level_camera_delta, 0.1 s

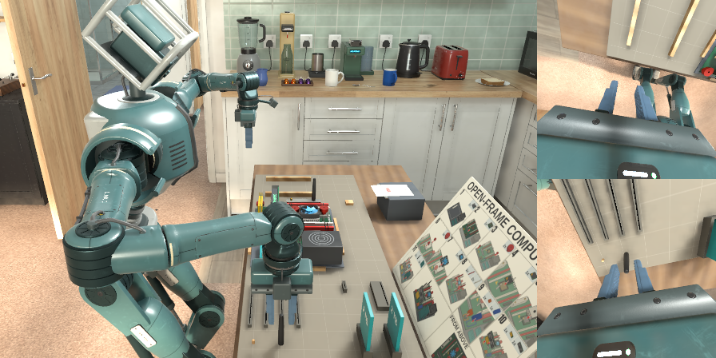R 24 598 655, 0 100 0, 100 0 -1, 27. L -67 519 1409, 0 100 0, -2 0 -100, 31. Base. Camera 683, 0 42 91, 100 0 0

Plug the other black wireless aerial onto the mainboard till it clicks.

R500527500500500500500 L500500500500500500500
